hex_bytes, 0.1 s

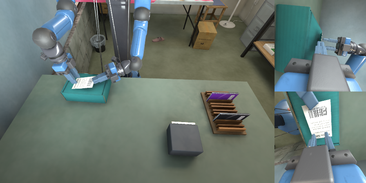R -310 511 468, 17 99 -1, -7 0 -100, 30. L -209 520 466, -91 19 -36, -21 -98 2, 0. Base. Camera 1455, 1 80 60, 100 -1 0

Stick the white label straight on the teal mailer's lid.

7F4807856800800800AD57FF7EE804800800800FFF800800800
